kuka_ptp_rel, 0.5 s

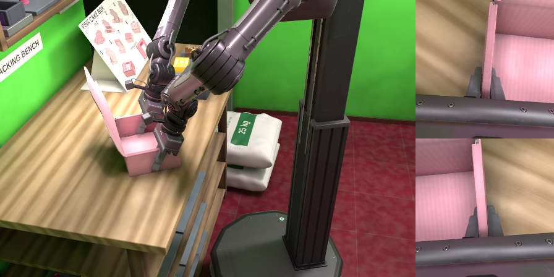R joints 47 31 -99 81 -23 -40 106, 473 -104 850, 42 6 -91, 16 -99 0, 9. L joints 54 27 -111 86 -29 -52 140, 437 103 856, 45 8 -89, 17 -99 0, 10. Torso joints 946. Base. Camera 434 1208 1710, -11 -81 -57, -99 15 -2

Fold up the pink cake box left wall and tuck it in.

R: PTP_REL {A1 0.05, A2 -0.12, A3 0.17, A4 -0.27, A5 -0.29, A6 0.20, A7 0.05}
R: GRIP(1.5)
L: PTP_REL {A1 -0.68, A2 -0.93, A3 -0.87, A4 -2.09, A5 2.10, A6 0.65, A7 -1.21}
L: GRIP(8.5)
SET_base({forward 0.0, left 0.1, turn_left 0.05})
